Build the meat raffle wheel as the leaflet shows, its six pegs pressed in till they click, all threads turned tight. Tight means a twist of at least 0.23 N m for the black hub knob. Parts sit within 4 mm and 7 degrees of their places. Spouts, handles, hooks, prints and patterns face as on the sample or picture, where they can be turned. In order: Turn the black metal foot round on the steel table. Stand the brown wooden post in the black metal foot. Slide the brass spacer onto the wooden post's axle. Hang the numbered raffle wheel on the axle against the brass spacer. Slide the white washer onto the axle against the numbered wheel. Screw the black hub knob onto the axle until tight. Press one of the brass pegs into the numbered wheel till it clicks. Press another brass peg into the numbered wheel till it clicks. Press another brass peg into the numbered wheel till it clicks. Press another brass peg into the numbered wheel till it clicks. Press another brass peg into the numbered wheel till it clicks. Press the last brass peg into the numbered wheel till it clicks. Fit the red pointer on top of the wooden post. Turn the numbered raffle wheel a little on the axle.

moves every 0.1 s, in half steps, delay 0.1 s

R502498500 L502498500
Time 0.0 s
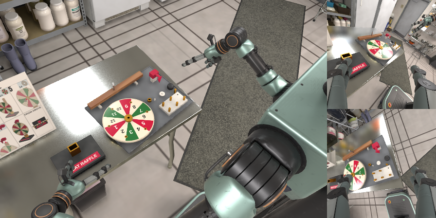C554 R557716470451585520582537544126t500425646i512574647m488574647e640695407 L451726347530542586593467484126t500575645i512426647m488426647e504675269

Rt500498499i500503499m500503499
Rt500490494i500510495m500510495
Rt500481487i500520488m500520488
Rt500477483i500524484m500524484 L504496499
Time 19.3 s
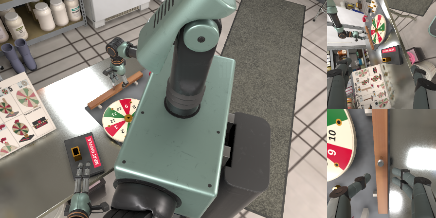C554 R465764478500600499429501570046t500467645i512531647m488531647e527681435 L454719327493557582504582443126t500575645i512426647m488426647e534689258

R501528498
R500516498
R501508498500500502500
R502502500
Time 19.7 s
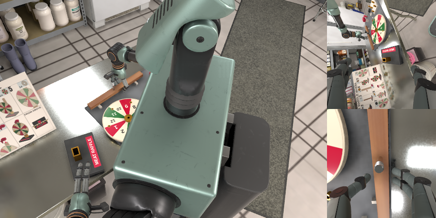C554 R466771479500600500431501572046t500467645i512531647m488531647e523682433 L454719327493557582504582443126t500575645i512426647m488426647e534689258

hold
hold
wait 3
R503496495
hold
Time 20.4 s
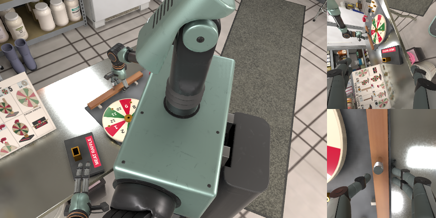C554 R466772479500600500431500572046t500467645i512531647m488531647e523682433 L454719327493557582504582443126t500575645i512426647m488426647e534689258

hold
hold
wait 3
R500498498t500505500i500495500m500495500
R498498499
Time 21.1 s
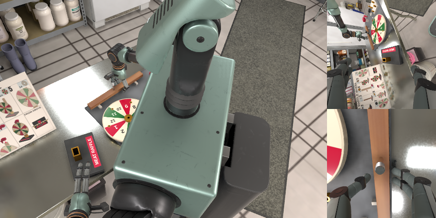C554 R466772479500600500431500572046t500467645i512531647m488531647e524682433 L454719327493557582504582443126t500575645i512426647m488426647e534689258

Rt500505500i500495500m500495500
Rt500505500i500495500m500495500
Rt500505500i500495500m500495500
R501496498502500500500t500505500i500495500m500495500
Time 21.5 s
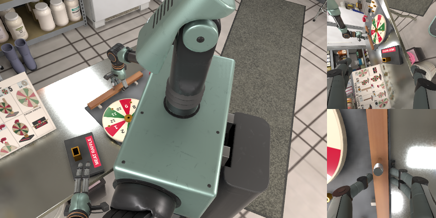C554 R465772479500600500431500572035t500473645i512525647m488526647e523682433 L454719327493557582504582443126t500575645i512426647m488426647e534689258

Rt500499500i500495500m500495500
Rt500501500i500499500m500499500
R501496498t500513496i500491497m500492497
R501492498t500525490i500483494m500484494
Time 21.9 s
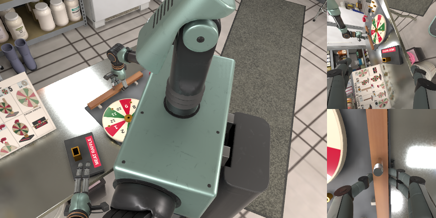C554 R465772479500600500431500572030t500474646i512522647m488522647e523682433 L454719327493557582504582443126t500575645i512426647m488426647e534689258

R501484498t500532484i500477490m500477490
R501474498t500530485i500476490
R499462494499502502500i500475489m500476490
R496452484497502505500
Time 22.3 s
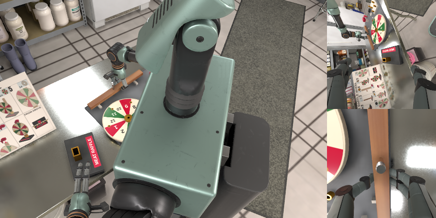C554 R465770479500600501431500572025t500478644i512521647m488521646e525682434 L454719327494557582504582443126t500575645i512426647m488426647e534689258

R490442467493502512500
R483440446488504517500
R478444425483506525500
R473450412478506530500
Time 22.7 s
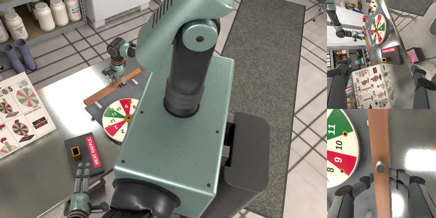C554 R463760473493600496432498573025t500478644i512521646m488521646e534679437 L454719327494557582504582443126t500575645i512426647m488426647e534689258

R471452404477506534500
R472454408477508532500
R473456410477508532500
R473458412479508532500
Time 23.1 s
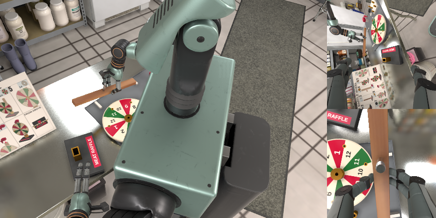C554 R457750455472594483436495577025t500478644i512521646m488521646e546675439 L454719327494557582504582443126t500575645i512426647m488426647e534689258

R473460412479506532500
R473460412479506532500
R474460414479506534500
R475462413479508532500
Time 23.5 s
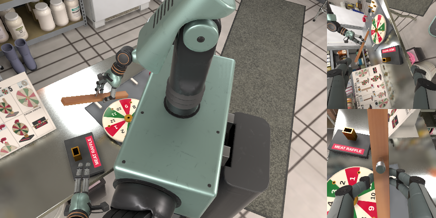C554 R450743437451583472442493581025t500478644i512521646m488521646e554672438 L454719327493557582504582443126t500575645i512426647m488426647e534689258

R475464411477508532500
R474464414477506532500
R476466417479506534500
R474466418479506534500
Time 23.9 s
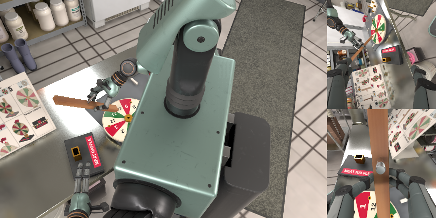C554 R445736422435567465447493585025t500478644i512521646m488521646e559676431 L454719327493557582504582443126t500575645i512426647m488426647e534689258

R477468419479506532500
R475468420477506532500
R475468420477506532500
R475470420477506534500
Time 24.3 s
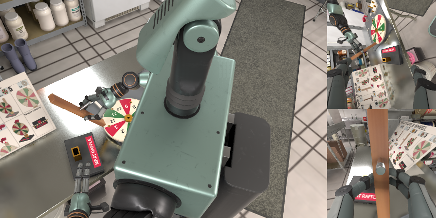C554 R439729405420545460452494588025t500478644i512521646m488521646e562684416 L454719327493557582504582443126t500575645i512426647m488426647e534689258

R475470422479506534500
R476472425479506532500
R479478437482504527500
R481484447485504524500
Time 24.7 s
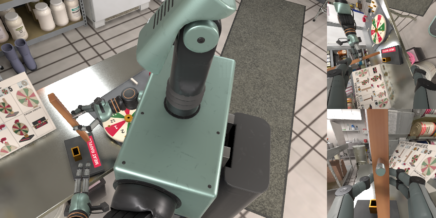C554 R433722388410515459459498591025t500478644i512521646m488521646e560692395 L454719327493557582504582443126t500575645i512426647m488426647e534689258

R488494466490502517500
R493504479494502510500
R500510492
R501510498
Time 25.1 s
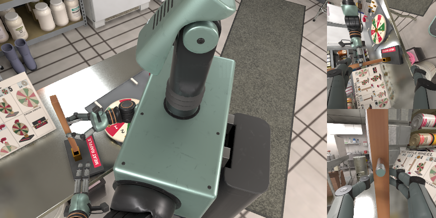C554 R429721380408501461461500592025t500478644i512521646m488521646e556694384 L454719327493557582504582443126t500575645i512426647m488426647e534689258

R502508500
R502506500
hold
hold
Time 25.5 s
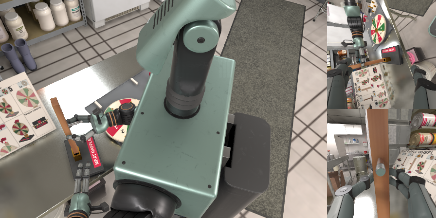C554 R429723379408500461461500592025t500478644i512521646m488521646e555695383 L454719327493557582504582443126t500575645i512426647m488426647e534689258

hold
hold
hold
R500500502
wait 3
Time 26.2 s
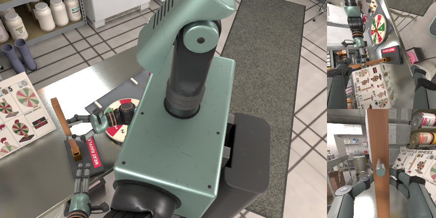C554 R429723380408500461461500592025t500478644i512521646m488521646e555695383 L454719327493557582504582443126t500575645i512426647m488426647e534689258

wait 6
R501500498498502500500
R501502498
R501504498500502500500
R500502498
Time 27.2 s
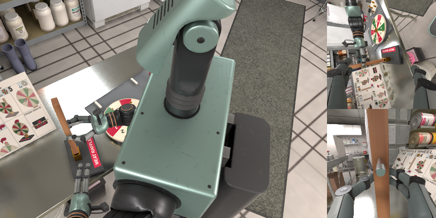C554 R429724379407500462462501593025t500478644i512521646m488521646e555695383 L454719327493557582504582443126t500575645i512426647m488426647e534689258

R500504498
R500504498
R502504500
R502504500
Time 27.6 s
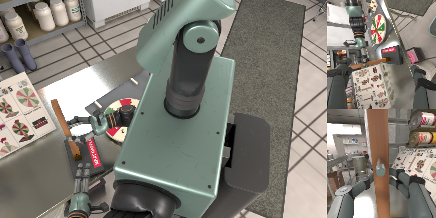C554 R429725379407500462462500593025t500478644i512521646m488521646e554695382 L454719327493557582504582443126t500575645i512426647m488426647e534689258

R502506500
R500506500
R502506500
R502508500
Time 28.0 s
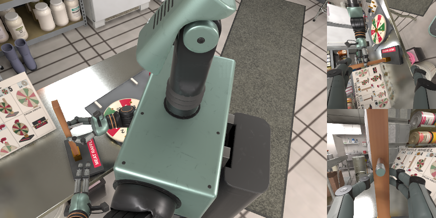C554 R429726379407500462462500593025t500478644i512521646m488521646e554695382 L454719327493557582504582443126t500575645i512426647m488426647e534689258

R502514500
R502516500
R502516500
R502516500
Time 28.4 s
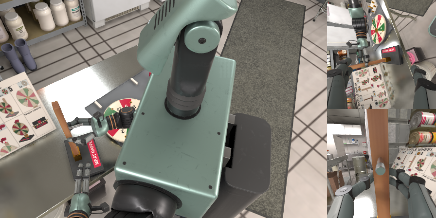C554 R429728379407499462462500593025t500478644i512521646m488521646e553695382 L454719327493557582504582443126t500575645i512426647m488426647e534689258

hold
R502514500
R502512501500502498500
hold
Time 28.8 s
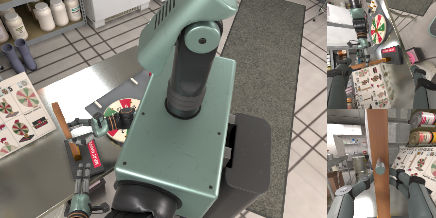C554 R429729379407499462462500593025t500478644i512521646m488521646e552696382 L454719327493557582504582443126t500575645i512426647m488426647e534689258

hold
R502514500
R502520500
R502528501
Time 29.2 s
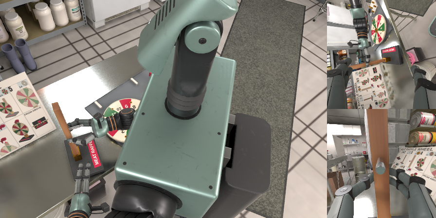C554 R429729379407499463463500593025t500478644i512521646m488521646e552696382 L454719327493557582504582443126t500575645i512426647m488426647e534689258

R502534501
R502540501
R502542501
R502540501
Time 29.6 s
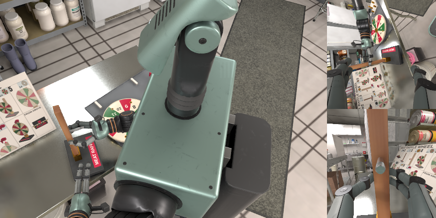C554 R429734379407498463463500593025t500478644i512521646m488521646e550696382 L454719327493557582504582443126t500575645i512426647m488426647e534689258

R502534501
R504530499t500529487i500475489m500475490
R504526499
R502516501
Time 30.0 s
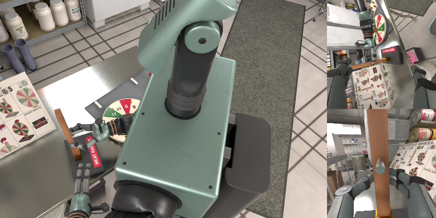C554 R429738379407498463463500593025t500478644i512521646m488521646e548697383 L454719327493557582504582443126t500575645i512426647m488426647e534689258

R502514501
R502508501
R504502501
R502500501
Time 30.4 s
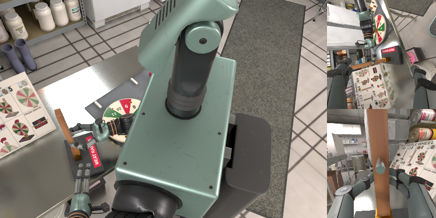C554 R429738379407499463463500593025t500478645i512521646m488521646e547697383 L454719327493557582504582443126t500575645i512426647m488426647e534689258

R502498500
hold
hold
R504498499t500522491i500480492m500481493
R504498501t500508498i500493498m500493498
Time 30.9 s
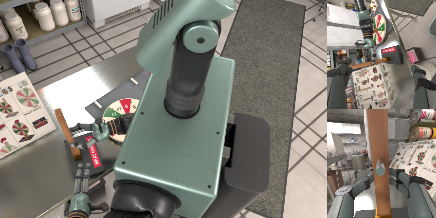C554 R429738379407500463463500593025t500478645i512521646m488521646e548697383 L454719327493557582504582443126t500575645i512426647m488426647e534689258

R506498501t500499500i500501500m500501500
R509498502t500498500i500502500m500502500
R515498505t500497500i500503500m500503500
R525500511t500497500i500504500m500503500
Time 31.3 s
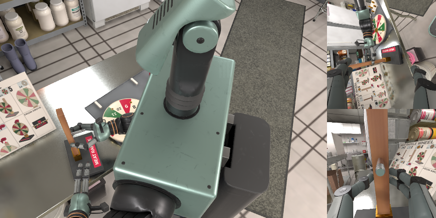C554 R430738379407500463463500593030t500476645i512523647m488523647e549696383 L454719327493557582504582443126t500575645i512426647m488426647e534689258

R539500516m500503500
R548498520t500498500i500503500
R553498523502500500500t500498500m500502500
R553502524501500498500
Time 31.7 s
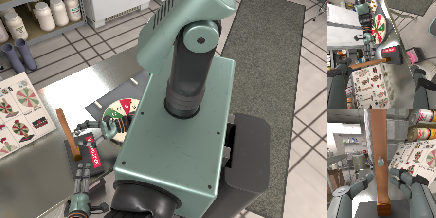C554 R438738383407500463463500593036t500473645i512527647m488526647e555695385 L454719327493557582504582443126t500575645i512426647m488426647e534689258

R548504530504500491500
R546506537506500482500t500499500m500501500
R544508545511500475500
R545512553513498468500
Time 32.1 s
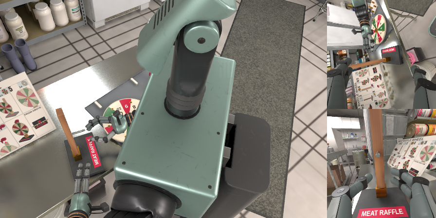C554 R448739389408509463463500593039t500471645i512527647m488528647e564690392 L454719327493557582504582443126t500575645i512426647m488426647e534689258

R547516561516498463500
R547516561516500463500
R548518565516500465500
R551518568516500465500
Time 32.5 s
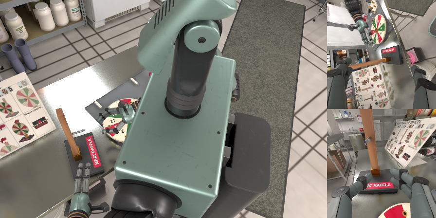C554 R458743402414536464462500592039t500471645i512528647m488528647e573681407 L454719327493557582504582443126t500575645i512426647m488426647e534689258

R553520570516500465500
R555520569514500464500
R556520571515500466500
R556522573515500466500
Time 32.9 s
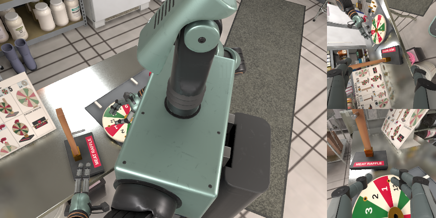C554 R469748416426560469461500592039t500471645i512528647m488528647e577668425 L454719327493557582504582443126t500575645i512426647m488426647e534689258

R556522573515500466500
R556522571515502466500
R556522571516502465500
R556522571516500463500
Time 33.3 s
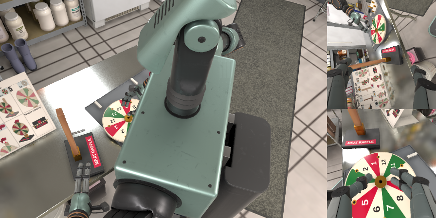C554 R482753431443579476461500592039t500471645i512528647m488528647e573654440 L454719327493557582504582443126t500575645i512426647m488426647e534689258

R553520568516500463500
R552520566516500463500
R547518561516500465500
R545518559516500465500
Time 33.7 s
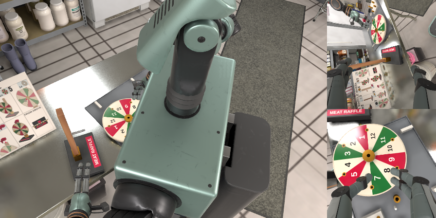C554 R492757444462591484461500592039t500471645i512528647m488528647e568646449 L454719327493557582504582443126t500575645i512426647m488426647e534689258

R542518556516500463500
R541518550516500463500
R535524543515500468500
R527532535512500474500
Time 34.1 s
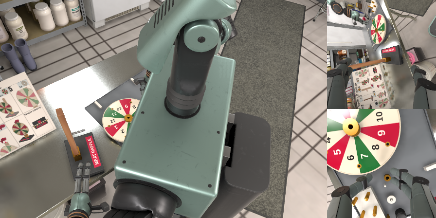C554 R502762457489599495461500592039t500471645i512528647m488528647e566649448 L454719327493557582504582443126t500575645i512426647m488426647e534689258

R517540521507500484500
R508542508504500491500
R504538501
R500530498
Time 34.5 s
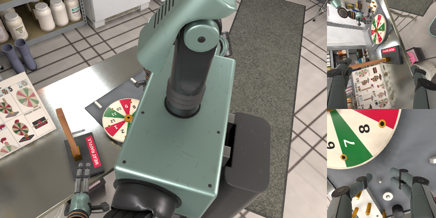C554 R506771462500600499461501592039t500471645i512528647m488528647e565663440 L454719327493557582504582443126t500575645i512426647m488426647e534689258

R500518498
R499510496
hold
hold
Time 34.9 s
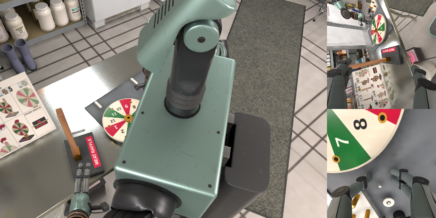C554 R506775461500600500461500592039t500471645i512527647m488528647e564668436 L454719327493557582504582443126t500575645i512426647m488426647e534689258

hold
hold
Ri500501500
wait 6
R500492498
R500486498
R500474498
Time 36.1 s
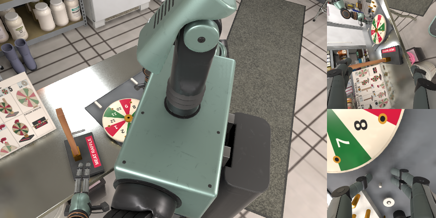C554 R506774461500600500461500592040t500471645i512528647m488528647e564668436 L454719327493557582504582443126t500575645i512426647m488426647e534689258

R500464498
R501458498
R501458498
R500468498
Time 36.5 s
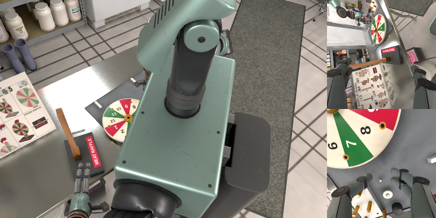C554 R506768461500600500461500592040t500471645i512528647m488528647e565661441 L454719327493557582504582443126t500575645i512426647m488426647e534689258

R500478498
hold
hold
hold
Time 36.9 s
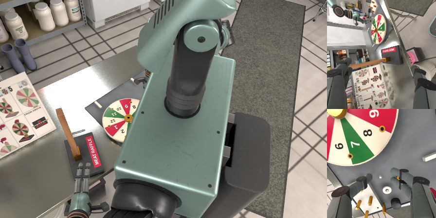C554 R506764461500600500461500592040t500471645i512528647m488528647e565655446 L454719327493557582504582443126t500575645i512426647m488426647e534689258

hold
R502496508500496500500i500499500m500499500
R503496522500492500500t500504499i500496499m500497499
R508500541500486500500t500503500i500497500m500497500
R509504555500482500500i500498500m500498500
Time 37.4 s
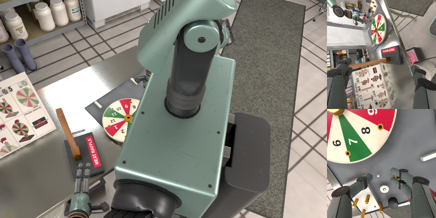C554 R506763464500600500457500590036t500473645i512526646m488526646e565654446 L454719327493557582504582443126t500575645i512426647m488426647e534689258

R508512560500482500500t500507499i500495499m500494499
R508522553502484500500t500501500i500499500m500499500
R506532534502490500500t500505499i500495499m500496499
R504538516502494500500t500498501i500501501m500501501
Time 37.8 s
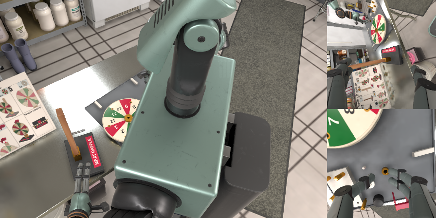C554 R508767476500600500447500585029t500477645i512523646m488523646e562657446 L454719327493557582504582443126t500575645i512426647m488426647e534689258

R500534502
R501526498
R501516498
R501508498
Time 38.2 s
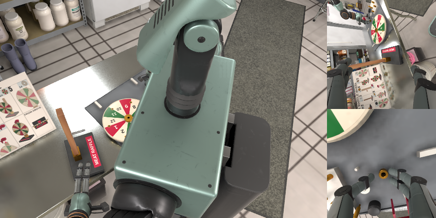C554 R508773477500600500445500584031t500476645i512524647m488524647e559666441 L454719327493557582504582443126t500575645i512426647m488426647e534689257

hold
R500498498
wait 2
R498498499
hold
R496498499
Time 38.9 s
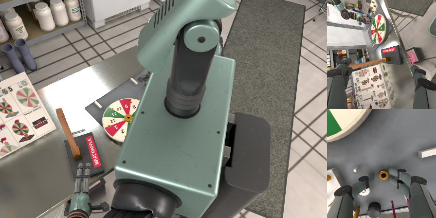C554 R508775477500600500445500584031t500475645i512524647m488524647e559667440 L454719327493557582504582443126t500575645i512426647m488426647e534689258

R496498499
R496498499500500502500
hold
R500498498
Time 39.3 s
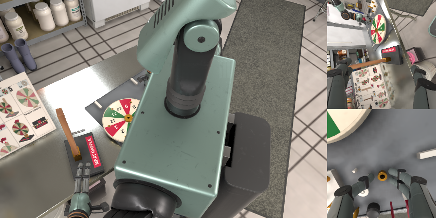C554 R507775477500600500445500584031t500475645i512524647m488524647e558668440 L454719327493557582504582443126t500575645i512426647m488426647e534689258

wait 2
Rt500505500i500495500m500495500
R501500498
R501500498500500498500t500505500i500495500m500495500
Rt500505500i500495500m500495500
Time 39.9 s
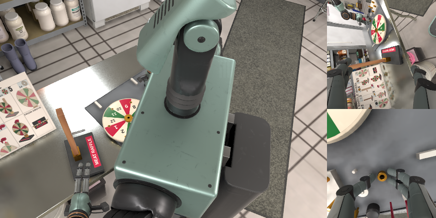C554 R507775477499600500445499584024t500479645i512520647m488520647e559668440 L454719327493557582504582443126t500575645i512426647m488426647e534689258

Rt500505500i500495500m500495500
Rt500505500i500495500m500495500
Rt500505500i500495500m500495500
Rt500500499i500494500m500499500
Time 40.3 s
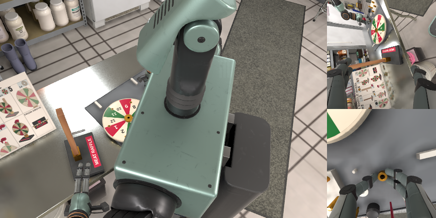C554 R507775477500600500445500584015t500483646i512516647m488516647e558668440 L454719327493557582504582443126t500575645i512426647m488426647e534689258

R502498500t500505498i500496498m500496498
R500496500t500510496i500494497m500492497
R500486500t500515494i500492496m500490496
R500474498
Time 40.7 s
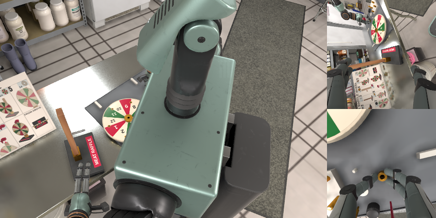C554 R507774478500600500446500584012t500485645i512514646m488515647e558668440 L454719327493557582504582443126t500575645i512426647m488426647e534689258

R499464494499500502500i500491497
R495458489497500505500t500512495m500490496
R489458478495500512500
R480462466490502519500
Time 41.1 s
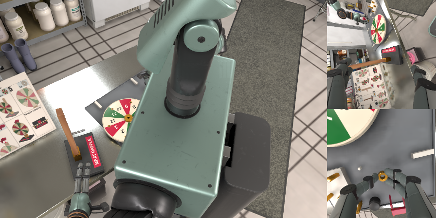C554 R506767476498600499445500584012t500485645i512514646m488515646e561661444 L454719327493557582504582443126t500575645i512426647m488426647e534689257

R472470453485504524500
R466474444482504529500
R464476436481504533500
R462476433482504535500
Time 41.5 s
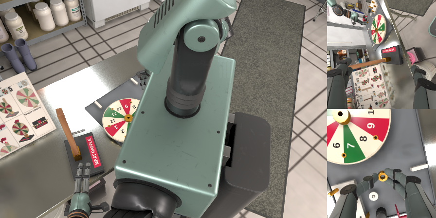C554 R500762467480597489448499585012t500485645i512514646m488515646e563650449 L454719327493557582504582443126t500575645i512426647m488426647e534689258

R461474431481502533500
R460472427479502534500
R458470426479502534500
R459470423481502533500
